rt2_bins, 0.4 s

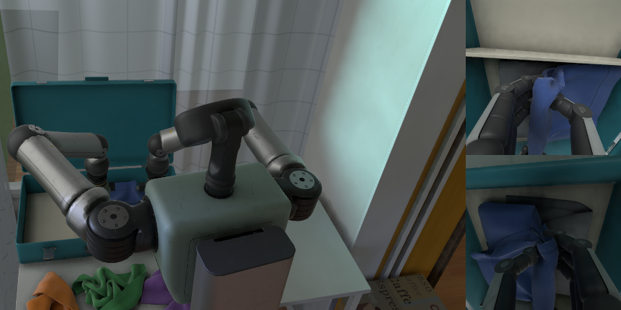R 557 -9 86, 14 -2 -99, -99 8 -14, 4, tips 0 -7 142, 23 7 144, 0 14 146, -23 8 145. L 586 177 93, 14 -3 -99, 98 -13 14, 4, tips 0 8 142, 23 -7 145, 0 -15 147, -23 -8 145. Base. Camera -697 394 1320, 71 -39 -59, -39 -91 13

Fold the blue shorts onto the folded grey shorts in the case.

0 111 131 109 129 139 128 255 128 128 128 128 128 128 128 128 128 128 128 128 111 130 109 131 138 128 255 128 128 128 128 128 128 128 128 128 128 128 128 128 128 128
